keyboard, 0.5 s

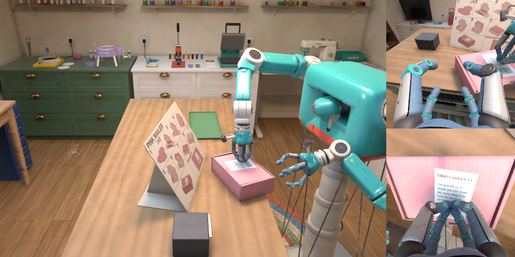R 208 677 1123, 5 99 -12, 35 10 93, 4, tips 0 -9 123, 9 0 123, 0 9 123, -9 0 123. L 335 641 966, -92 35 -15, -36 -66 66, 66, tips 0 40 123, 40 0 123, 0 -40 123, -40 0 123. Base. Camera 773, 0 43 90, 100 -1 0

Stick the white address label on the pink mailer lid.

R> d27 f8 w9 x1
